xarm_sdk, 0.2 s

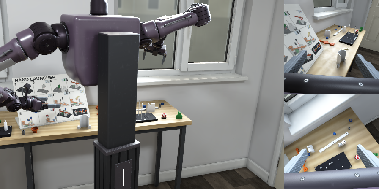R 376 -546 381, 51 -23 -83, -62 -77 -17, 110. L 417 97 185, 23 -95 -20, -97 -22 -3, 110. Base. Camera -1038 559 709, 77 -56 -30, -58 -82 5
right.set_servo_cartesian([375.8, -546.3, 381.2, -168.5, -32.1, -45.2])
right.set_gripper_position(850)
left.set_servo_cartesian([417.3, 97.2, 185.0, -170.1, -78.4, -86.8])
left.set_gripper_position(850)
base.move(0.0, 0.0, 0.0)

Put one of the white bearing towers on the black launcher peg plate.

right.set_servo_cartesian([375.5, -546.3, 381.4, -168.5, -32.2, -45.1])
left.set_servo_cartesian([417.0, 97.5, 184.8, -169.7, -78.4, -87.1])
base.move(9.2, -49.3, -3.1)
